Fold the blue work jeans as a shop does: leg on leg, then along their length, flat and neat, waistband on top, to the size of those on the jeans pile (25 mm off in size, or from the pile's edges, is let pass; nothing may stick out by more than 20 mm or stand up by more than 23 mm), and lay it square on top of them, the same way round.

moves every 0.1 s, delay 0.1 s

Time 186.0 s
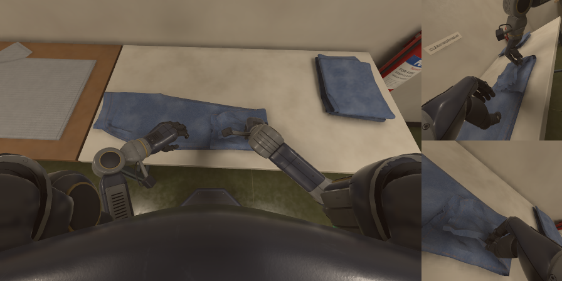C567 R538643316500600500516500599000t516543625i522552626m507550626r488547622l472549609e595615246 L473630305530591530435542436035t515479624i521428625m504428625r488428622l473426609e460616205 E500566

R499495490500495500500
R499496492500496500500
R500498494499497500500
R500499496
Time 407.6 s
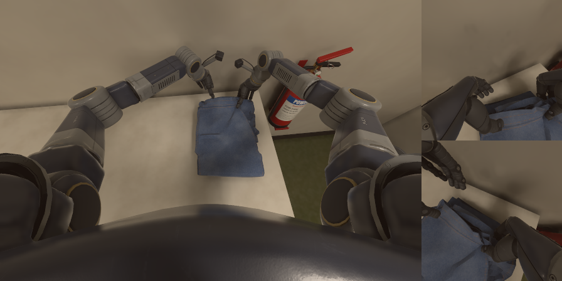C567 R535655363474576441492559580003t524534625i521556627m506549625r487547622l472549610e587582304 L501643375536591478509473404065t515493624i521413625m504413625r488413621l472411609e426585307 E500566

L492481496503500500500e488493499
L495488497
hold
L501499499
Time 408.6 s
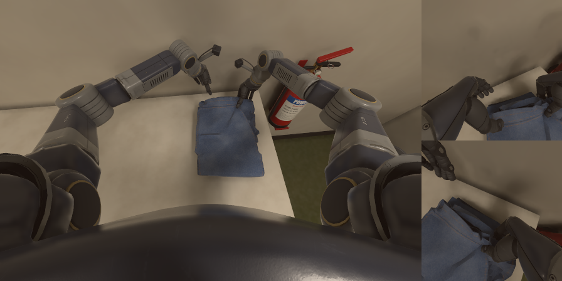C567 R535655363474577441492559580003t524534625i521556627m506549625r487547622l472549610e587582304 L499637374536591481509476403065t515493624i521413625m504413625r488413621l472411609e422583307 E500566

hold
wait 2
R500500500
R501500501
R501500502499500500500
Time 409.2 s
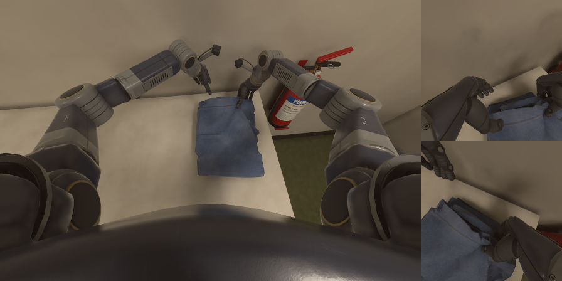C567 R535655363474577441492559580003t524534625i521556627m506549625r487547622l472549610e587582304 L499637374536591481509476403065t515493624i521413625m504413625r488413621l472411609e421583307 E500566

R502500502
R502501503499501500500
R502501504498501500500
R503501504498501500500
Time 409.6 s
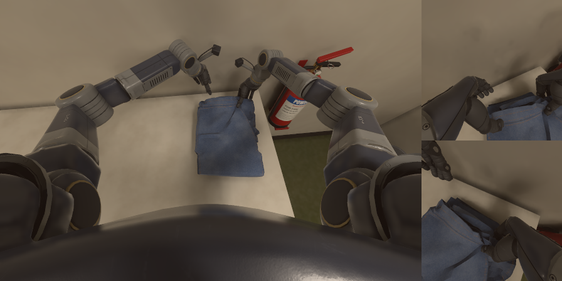C567 R535656365474575439492561579003t524534625i521556627m506549625r487547622l472549610e584582306 L499637374536591481509476403065t515493624i521413625m504413625r488413621l472411609e422583307 E500566

R503501505499501500500
R503501505499501500500
R503500504499501500500
R503500503
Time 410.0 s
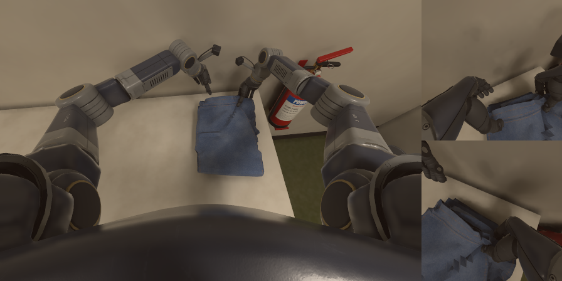C567 R536657366473573437492563577003t524534625i521556627m506548625r487547622l472549610e581582308 L499637374536591481509476403065t515493624i521413625m504413625r488413621l472411609e422583307 E500566

R502500503500501500500
hold
hold
hold
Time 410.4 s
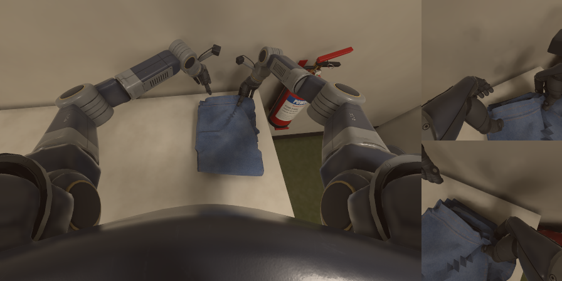C567 R536657367473572436492564576003t524534625i521556627m506548625r487547622l472549610e579582308 L499637374536591481509476403065t515493624i521413625m504413625r488413621l472411609e422583307 E500566

hold
R501500500t496537482i498476490m499494496r500503501l499503501
R501499499502501499500t493514494i500497498m499511500r499516502l497514503
Rt491484500i500521500m498528502r499532502l498531502
R502498500502500500500t491472499i499526499m499537501r500532500l501532499
R502498500502500500500t492469499i499524498m499531499r501521499l502523498
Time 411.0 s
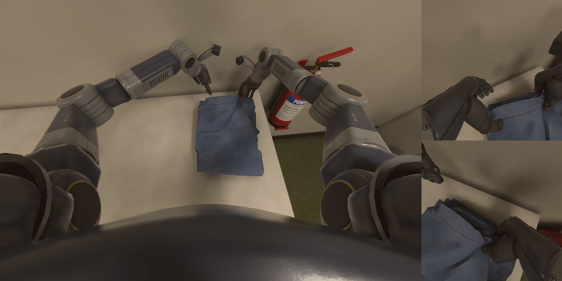C567 R536657367473573437493564577013t522533625i521561628m505559626r486562624l469563613e580582308 L499637374536591481509476403065t515493624i521413625m504413625r488413621l472411609e422583307 E500566

R500499499502500500500t496480498i499520496m500517498r500514499l503509498
R500501499502500500500t499495499i500508498m500513499r501511499l502505499
R500501500t501502500i501502500m500511500r501512498l501505498
R500501501501500500500r500514498
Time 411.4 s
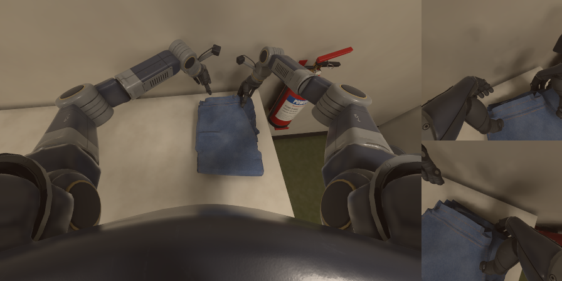C567 R537656367473575440493561579066t514504624i520588624m504583624r488580622l472584611e582582307 L499637374536591481509476403065t515493624i521413625m504413625r488413621l472411609e421583307 E500566

R499500501502500500500m500510501r500514499l499504499
R500500501503500500500i500499500r499512499
R500500502503500500500m499507501r499504500l500501500
R500500503503500500500r499495501e500497501
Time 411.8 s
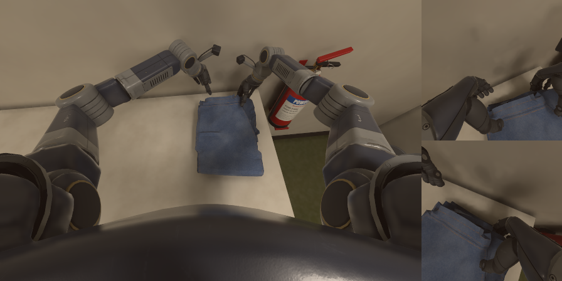C567 R537655368473577442493558581065t515507624i521587626m505587624r488594620l472590609e583582306 L499637374536591481509476403065t515493624i521413625m504413625r488413621l472411609e422583307 E500566

R499499504504500500500m499507501r500493502
R499499505504499500500m500501501r500494501
R499498505504499500500m500495500
R499498505505500500500m500493500
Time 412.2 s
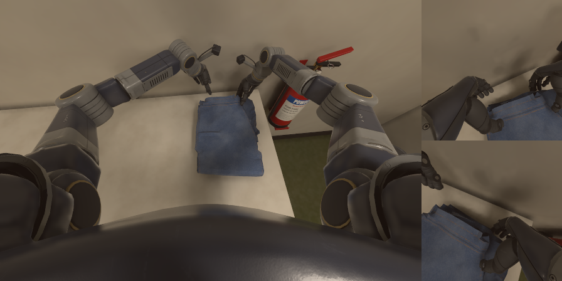C567 R537655371474580446493554584068t515507624i521586625m504594625r487589622l472589609e584581306 L499637374536591481509476403065t515493624i521413625m504413625r488413621l472411609e421583307 E500566

R500498506505500500500
R500499505504499500500
R500499505504500500500
R500499505504500500500
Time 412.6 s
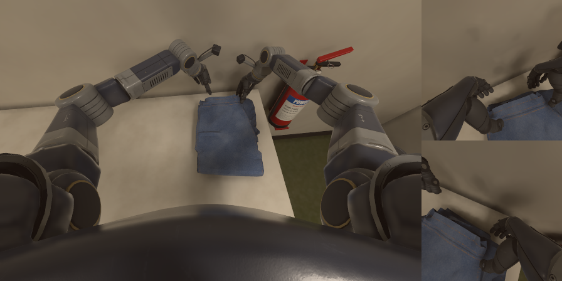C567 R537655374474584452492548587065t515507624i521586625m504587625r487587621l472589609e584581306 L499636374536591481509476403065t515493624i521413625m504413625r488413621l472411609e421583307 E500566

R501499504505500500500
R502500504505500499500
R502500502504500499500
R501497501504499500500
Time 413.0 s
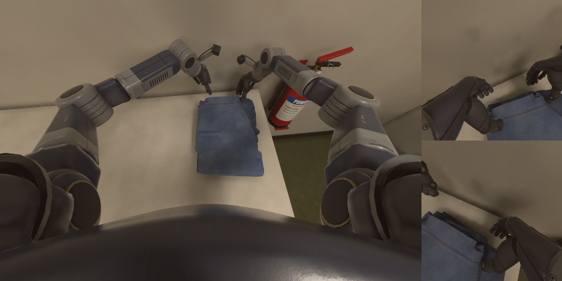C567 R537655377475587457493542590065t515507624i521586625m504587625r487587621l472589609e586581305 L499637374536591481509476403065t515493624i521413625m504413625r488413621l472411609e421583307 E500566

R502495500505499501500
R504492500505500501500
R504489499504500500500
R505486499505500500500
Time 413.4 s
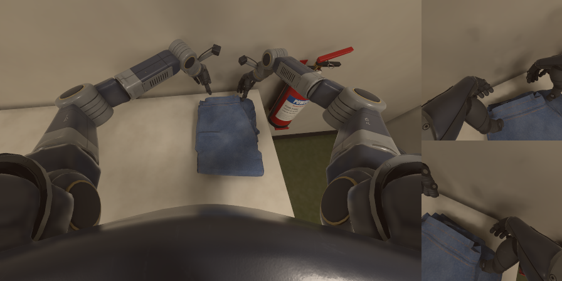C567 R538654378474589463492536593065t515507624i521586625m504587625r487587621l472589609e589581303 L499637374536591481509476403065t515493624i521413625m504413625r488413621l472411609e421583307 E500566

R505485499505500500500e511493496
R506484498504500500500
R507482498503500501500
R508480497502500501500
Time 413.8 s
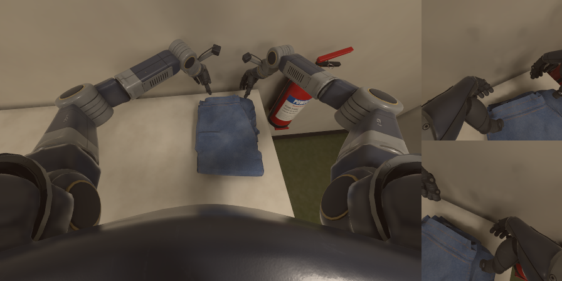C567 R541647378474592470492529595065t515507624i521586625m504587625r487587621l472589609e596578300 L499637374536591481509476403065t515493624i521413625m504413625r488413621l472411609e421583307 E500566

R509478496503500500500
R511476496503500500500
R511476496502500500500e512489493
R506484496501500500500
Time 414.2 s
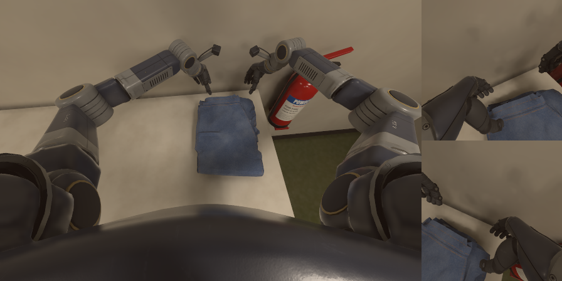C567 R545638378474593474492525596065t515507624i521586625m504587625r487587621l472589609e601576297 L499637374536591481509476403065t515493624i521413625m504413625r488413621l472411609e421583307 E500566

hold
hold
hold
R500500499t504503501i500504500m500501500
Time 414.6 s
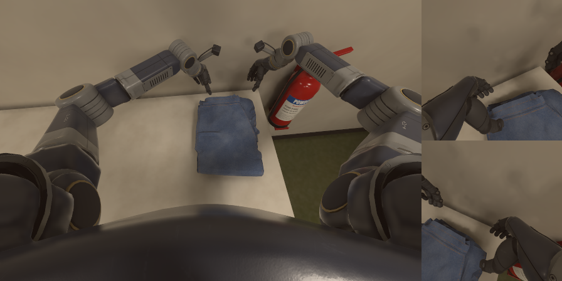C567 R547634377474593475492524597065t515507624i521586625m504587625r487587621l472589609e603574296 L498637374536591481509476403065t515493624i521413625m504413625r488413621l472411609e421583307 E500566

Rt529517500i501516498m500510501r500504500l500501500
Rt551542488i503539487m500533498r499516499l498506498
Rt552564469i504546478m501554486r497536493l493519490
Rt523575455i504535479m501550481r496550479l489527482
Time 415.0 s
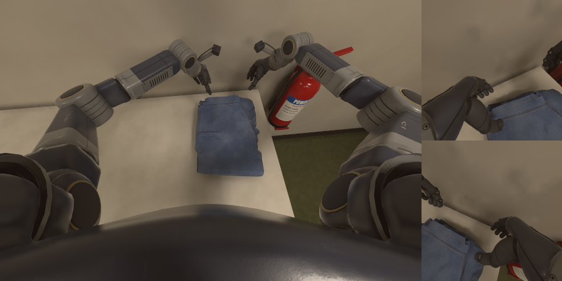C567 R547635377474593474492524597065t542521625i522603623m503598627r487592621l472590609e603574296 L499637374536591481509476403065t515493624i521413625m504413625r488413621l472411609e421583307 E500566

Rt493561459i503518486m501530483r496540478l490526480
Rt482535476i502508492
Rt488512493i501503498m500501498l497510489
Rt495498505i501494506m500479512r500492507l499503497
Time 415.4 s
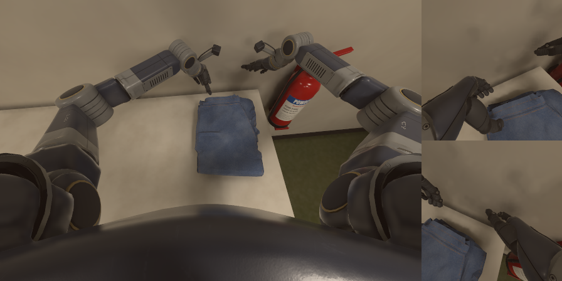C567 R547635377474593474492524597030t563599577i526639601m504648608r483642600l462617592e603574296 L499637374536591481509476403065t515493624i521413625m504413625r488413621l472411609e421583307 E500566

Rt492489514i502485513m500424514r503445522l502479513
Rt484483517i502476517m501396477r506402498l511436510
Rt478482512i502479514m501418443r507407457l517419478
Rt482487506i500484509r500446441l513441453
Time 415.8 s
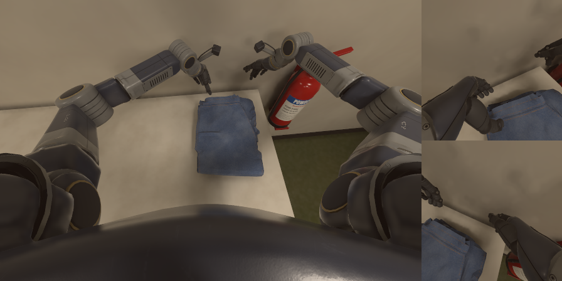C567 R547635377474593474492524597000t552592589i528627612m504576622r490590620l465596604e603574296 L499637374536591481509476403065t515493624i521413625m504413625r488413621l472411609e421583307 E500566

Rt490492503i500491504r499486460l508479455
Rt496497500i500496501m500501493r502500485
Rt499498501i500498500r501501495
R499499498501499500500m500500499l500500498 L500500498500501500500
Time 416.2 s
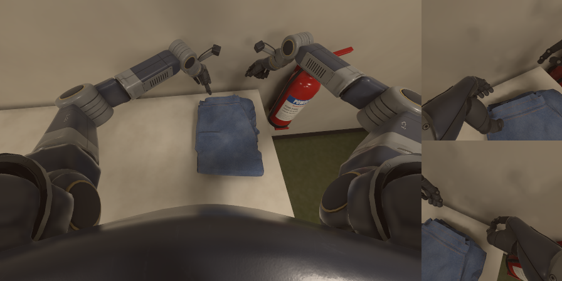C567 R547635377474593474492524597000t534579595i529610621m505540565r489536562l478537557e603574296 L499637374536591481509476403065t515493624i521413625m504413625r488413621l472411609e421583307 E500566

R498500496501498500500t500499500r500501498 L500501496500502500500
R498502493501496499500 L501502493500503500500
R497504489502494498500t499500500 L502504490500504499500
R496505486502492497500 L502506488500505499500
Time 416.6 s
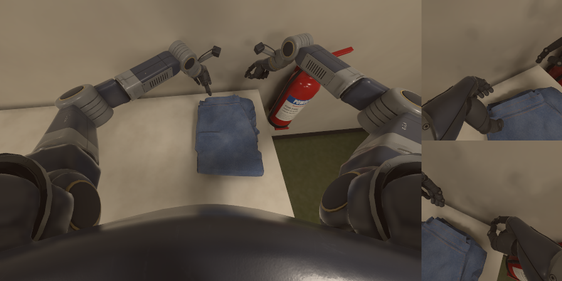C567 R547635376475593475489523597000t533578594i529609621m505540564r490538559l478537555e603574295 L499637373535591480507476403065t515493624i521413625m504413625r488413621l472411609e421583306 E500566

R496505485503491497500 L502507488500506500500
R496506485503490497500 L503507487500507500500
R496506485502490497500 L503507486500507500500
R497506485502490497500e503500496 L502507487500506500500
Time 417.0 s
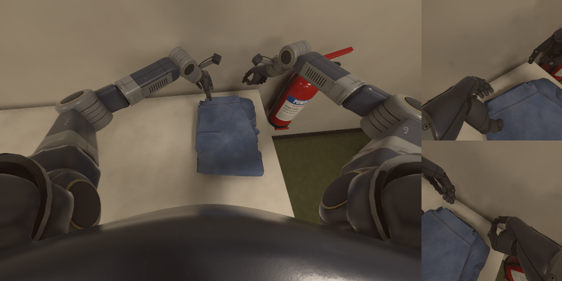C567 R545638370483595476477520595000t532578595i529609621m505540564r490538559l478537555e605576293 L500640368534591476498476403065t515493624i521413625m504413625r488413621l472411609e420586304 E500566

R496506485503490497500 L502507487501506500500
R496506485503491497500 L503507487501506500500
R496505486502492497500 L502507488500506500500
R497504488502493498500 L502505490500505500500e499500500
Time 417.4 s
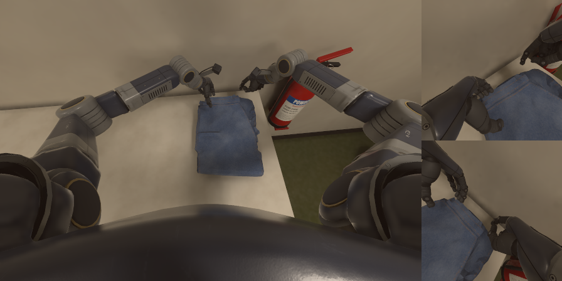C567 R544641364491597478464518591000t532578595i529609621m505540564r490538559l478537555e607577290 L501644362531591474488476404065t515493624i521413625m504413625r488413621l472411609e418589302 E500566

R499503492501495499500 L501503493500503500500
R499502495501497499500 L500501496
hold
R499499498500500500500
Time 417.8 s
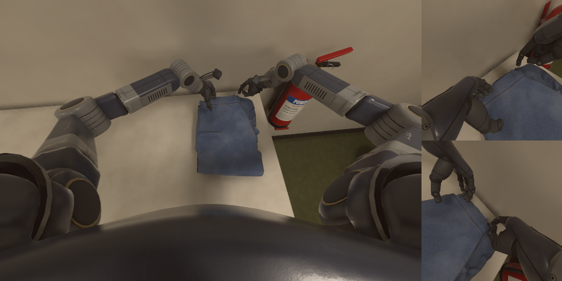C567 R544643361495598479457517589000t532578595i529609621m505540564r490538559l478537555e608578289 L502646359530591472484476404065t515493624i521413625m504413625r488413621l472411609e418589302 E500566

hold
hold
L500501499
L500503499
L499505499
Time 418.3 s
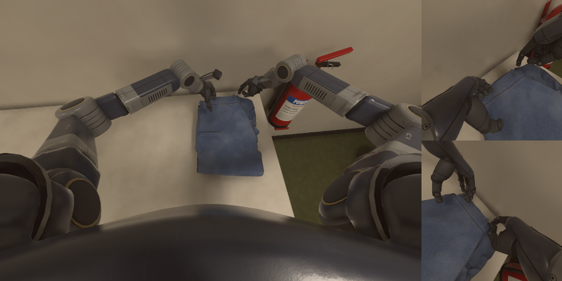C567 R544643360495598479457517589000t532578595i529609621m505540564r490538559l478537555e608578288 L502646359530591472484476404065t515493624i521413625m504413625r488413621l472411609e418589302 E500566

L499505499
L499505499
L500505500
L500505500
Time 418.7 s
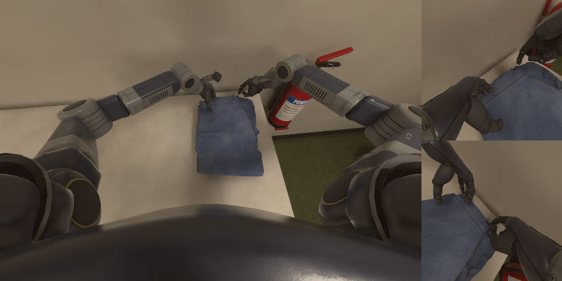C567 R544643360495598479457517589000t532578595i529609621m505540564r490538559l478537555e608578288 L502649360530591472484476404065t515493624i521413625m504413625r488413621l472411609e418590301 E500566

L499504500
L499505499
L499505499
L500505499
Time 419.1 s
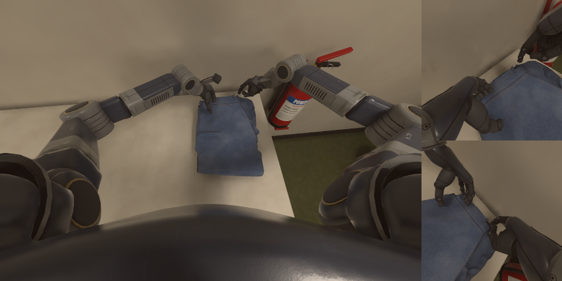C567 R544643360495598479457517589000t532578595i529609621m505540564r490538559l478537555e608578288 L502652360530591472484476404065t515493624i521413625m504413625r488413621l472411609e419591301 E500566

L500505499
L499505499
L499505499
L499505499
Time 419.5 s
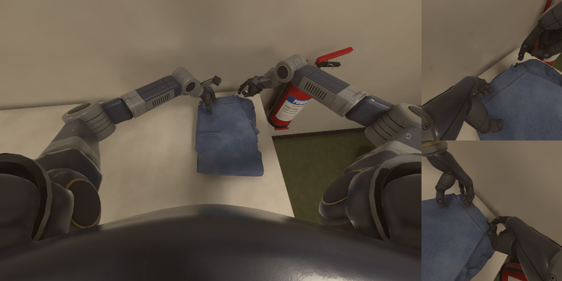C567 R544643360495598479457517589000t532578595i529609621m505540564r490538559l478537555e608578288 L502654360530591472484476404065t515493624i521413625m504413625r488413621l472411609e419592300 E500566

L500506499
L500506498m500500501
L499507498
L499508498
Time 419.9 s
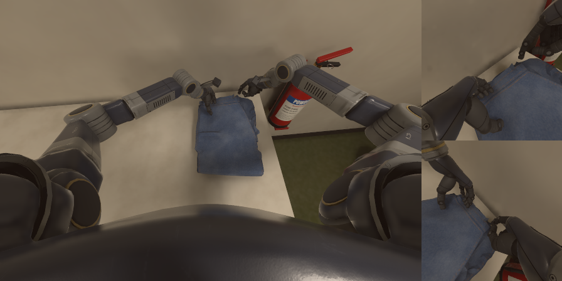C567 R544643361495598479457517589000t532578595i529609621m505540564r490538559l478537555e608578289 L502656361530591473483477404064t515493624i521414625m504414625r488413621l472411609e420593300 E500566

L500499499500500500500
L499498498499500500500
Lm500498501
hold
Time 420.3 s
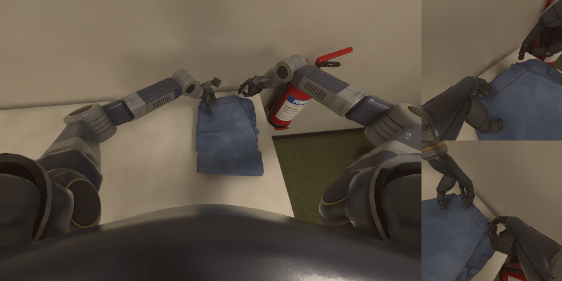C567 R544643361495598479457517589000t532578595i529609621m505540564r490538559l478537555e608578289 L502655361531591473483478404064t515493624i521414625m504414625r488413621l472411609e420593300 E500566

Lm500498500
Lt500500501
L500501498498500501500i500499500
R500502500 Lm499498500
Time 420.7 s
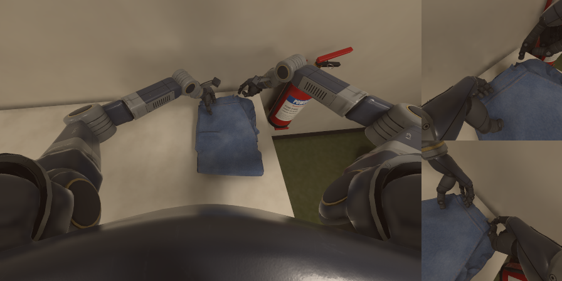C567 R544643361495598479457517589000t532578595i529609621m505540564r490538559l478537555e608578289 L502655361531591473483477404064t515493624i521414625m504414625r488413621l472411609e420593300 E500566

R500505501 L499501498i500499500
R499505500
R499505500 Lm500498500
R499505500
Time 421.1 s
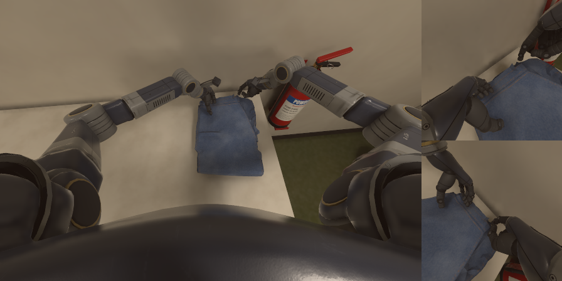C567 R544645361495598479457517589000t532578595i529609621m505540564r490538559l478537555e608579289 L502655360530591472483476404064t515493625i521414625m504413625r488413621l472411609e420593300 E500566

R500505500
R500505499
R500505499
R500505499
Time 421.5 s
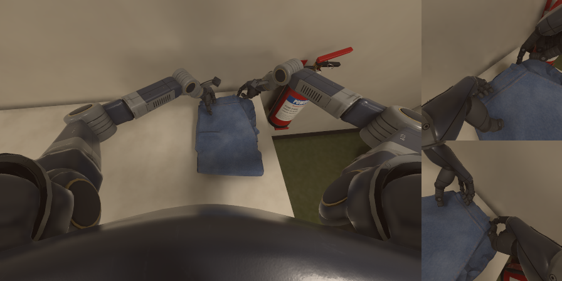C567 R544647361495598479457517589000t532578595i529609621m505540564r490538559l478537555e607580289 L502655360530591472483476404065t515493625i521413625m504413625r488413621l472411609e420593300 E500566

R501504499 Li499499500
R501504500
R501505500 Lr499500501
R501505499
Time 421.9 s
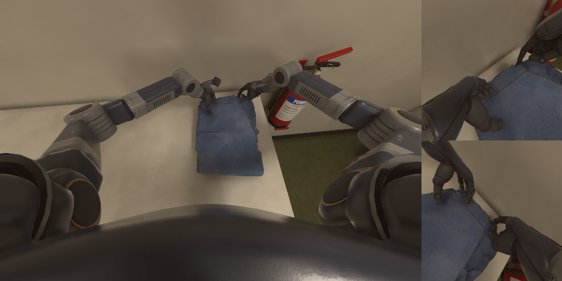C567 R544650361495598479457517589000t532578595i529609621m505540564r490538559l478537555e607581288 L502655360530591472483476404065t515493625i521413625m504413625r488413621l472411609e420593300 E500566

R501504499
R501505499 Lr500501500
R501505499
R501505499 Lm500499501r500501499
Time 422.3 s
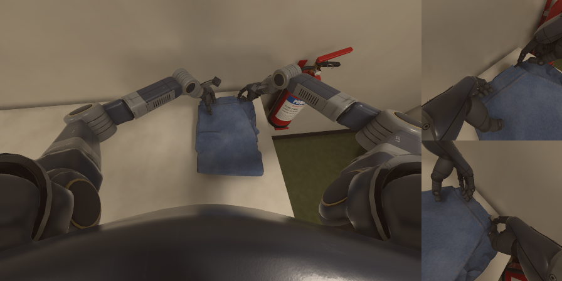C567 R545652361495598479457517589000t532578595i529609621m505540564r490538559l478537555e606583288 L502655360530591472483476404065t515493625i521413625m504413625r487413622l472411609e420593300 E500566

R501504499
R501504499
R501505499 Li500499499
R501505500
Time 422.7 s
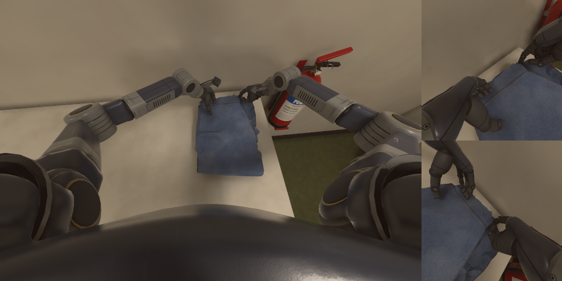C567 R546654361495598479457517589000t532578595i529609621m505540564r490538559l478537555e606584288 L502655360530591472483476404065t515493625i521413625m504413626r487413621l472411609e420593300 E500566

R501505500e499499502
R501505499 Lm500499500
R501505499i500501500
R501505499 Li500500501
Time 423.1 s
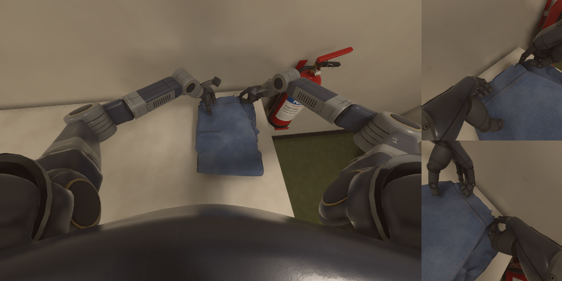C567 R546657362495598479457516589000t532578595i529609621m505540564r490538559l478537555e606584288 L502655360530591472483476404065t515493625i521413624m504413626r487413621l472411609e420593300 E500566

Lr500499500
Ri499500501 Lm499499500
hold
Li499500500
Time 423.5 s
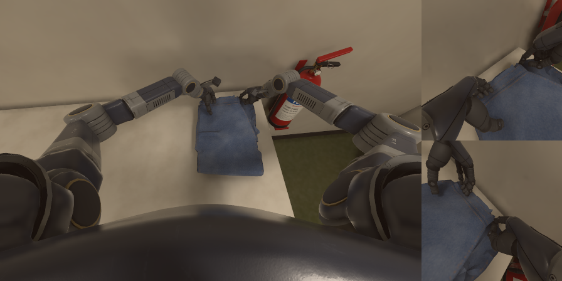C567 R547657362494598480456516589000t532578595i530611621m505540564r490538559l478537555e606585287 L502655361530591472483476404065t515493625i521413625m504413626r487413621l472411609e420593301 E500566

Ri498499500
R501499499i498500500
R503496499 Lm500500499
R505492499499500499500
R505488499i498498500
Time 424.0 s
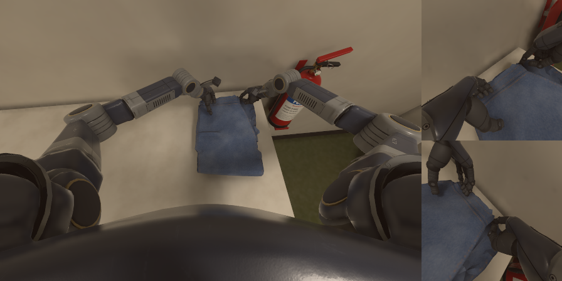C567 R547657362494598480456516589000t532578595i529611621m505540564r490538559l478537555e606585287 L502655360530591472483476404064t515493625i521414625m504413625r487413621l472411609e420593300 E500566

R502485499499500499500i499498500
R500482499i500499500 Lm500499501
R498481499i501501500
R496482499
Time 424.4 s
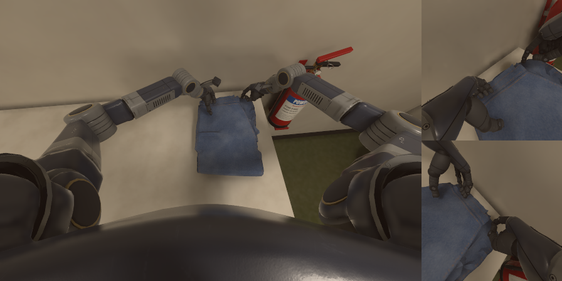C567 R549651361496598478457518588000t532578595i527609622m505540564r490538559l478537555e608582287 L502655360530591472483476404064t515493625i521414625m504413625r487413621l472411609e420593300 E500566

R493486499i501500500e499491506
R489491498e497493508 Li500499500
R485494498e495496509
R483497498
